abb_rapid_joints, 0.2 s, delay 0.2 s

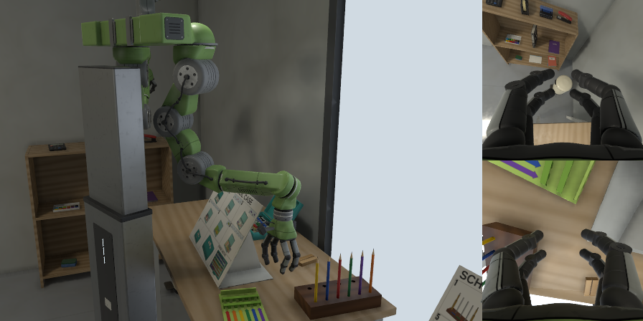R joints 66 -32 47 76 138 114 -5, 182 -470 852, -9 -1 -100, 15 99 -2, 58, tips 19 -37 147, 18 37 147, -18 37 147, -18 -37 147. L joints 54 -2 72 84 129 135 -120, 379 621 1322, 42 61 -67, 90 -35 25, 25, tips 18 21 147, 18 -20 147, -18 -20 147, -18 20 147. Torso joints 840. Base. Camera -743 -1280 1489, 66 71 -24, 73 -68 0
T_ROB_R: MoveAbsJ [65.6,-31.6,46.7,76.4,137.8,113.7,-4.7], vmax, fine, tool0;
T_ROB_R: g_MoveTo 58.0;
T_ROB_R: Set_thumb [18.6,-37.2,146.7];
T_ROB_R: Set_index [18.4,36.8,146.9];
T_ROB_R: Set_middle [-18.4,37.0,147.1];
T_ROB_R: Set_ring [-18.4,-36.9,146.7];
T_ROB_L: MoveAbsJ [54.5,-1.9,71.5,84.2,129.3,134.5,-120.2], vmax, fine, tool0;
T_ROB_L: g_MoveTo 25.0;
T_ROB_L: Set_thumb [18.4,20.5,146.8];
T_ROB_L: Set_index [18.4,-20.5,146.8];
T_ROB_L: Set_middle [-18.4,-20.5,146.8];
T_ROB_L: Set_ring [-18.4,20.4,146.8];
Set_torso [840.4];
Set_base [0.0,0.0,0.0];

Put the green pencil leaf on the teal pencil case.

T_ROB_R: MoveAbsJ [88.2,-35.6,43.6,80.3,144.6,107.3,-7.0], vmax, fine, tool0;
T_ROB_R: g_MoveTo 58.4;
T_ROB_R: Set_index [18.4,37.1,146.9];
T_ROB_R: Set_middle [-18.4,37.4,147.1];
T_ROB_R: Set_ring [-18.4,-37.2,146.7];
T_ROB_L: MoveAbsJ [54.4,-1.9,71.5,84.2,129.2,134.5,-120.2], vmax, fine, tool0;
T_ROB_L: g_MoveTo 25.1;
T_ROB_L: Set_thumb [18.4,20.8,147.1];
T_ROB_L: Set_index [18.4,-20.8,146.9];
T_ROB_L: Set_middle [-18.4,-20.8,146.9];
T_ROB_L: Set_ring [-18.4,20.7,146.9];
